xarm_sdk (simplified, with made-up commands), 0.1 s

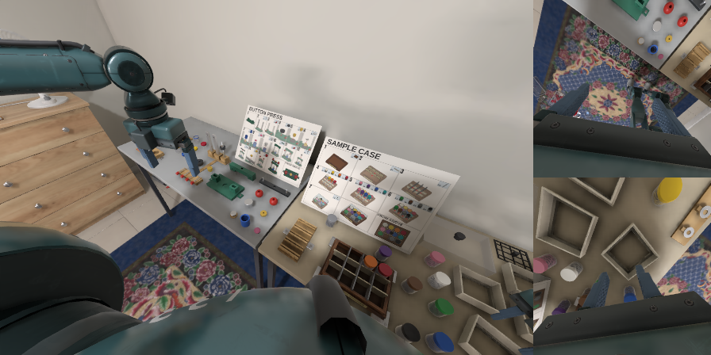R 313 -485 888, 0 1 -100, -92 -38 0, 48. L 373 338 1128, 0 0 -100, 0 -100 0, 110. Base. Head 16 43. Camera 109 23 1406, 71 20 -68, 28 -96 0
right.set_servo_cartesian([312.8, -485.2, 887.8, -180.0, 0.5, -67.6])
right.set_gripper_position(367)
left.set_servo_cartesian([372.9, 338.2, 1128.2, 180.0, 0.0, 0.1])
left.set_gripper_position(850)
base.move(0.0, 0.0, 0.0)
head.move(16.1, 42.7)

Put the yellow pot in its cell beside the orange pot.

right.set_servo_cartesian([290.3, -541.4, 887.3, -180.4, 0.2, -68.5])
base.move(-0.1, 0.0, 0.0)
